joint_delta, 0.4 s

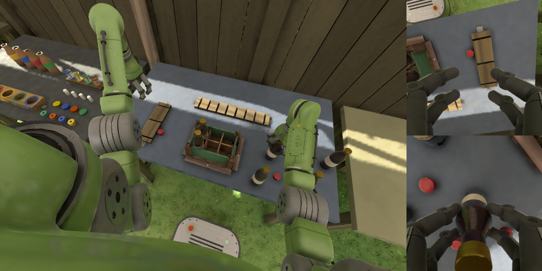R joints -2 1 54 46 135 127 92, 552 -181 101, 0 0 -100, 71 71 0, 33, tips 19 -25 146, 18 24 146, -18 22 146, -18 -23 146. L joints 29 7 91 21 75 -164 -57, 494 423 312, 0 -1 -100, 22 98 0, 42, tips 19 29 147, 18 -29 147, -18 -29 147, -18 29 146. Torso joints 775. Base. Camera 99 23 806, 49 16 -85, 32 -95 0

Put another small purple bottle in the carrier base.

R499493529498479533479485t499518494i500473489m500475490r500525489 L501498502500500500500501t500500500i500500500m500499500r500500500 B500500500
